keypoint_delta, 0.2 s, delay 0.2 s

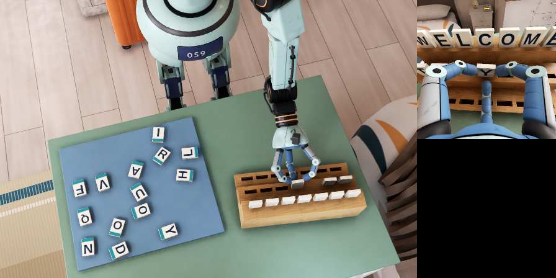R 233 1214 418, 16 41 -90, -86 50 7, 29, tips 0 -26 133, 21 13 133, -15 9 130. Base. Camera 1291, 0 91 41, 100 0 0

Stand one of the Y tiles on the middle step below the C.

R508494496496523507484518512t500498500i502501500m498501500 B500500500
